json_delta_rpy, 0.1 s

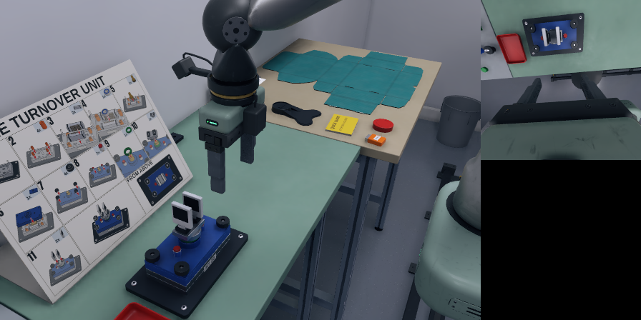R 430 319 1087, 0 0 -100, 0 -100 0, 80. Base. Camera 157 808 1467, 39 -74 -54, -88 -48 1

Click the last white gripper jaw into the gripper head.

{"done": true}
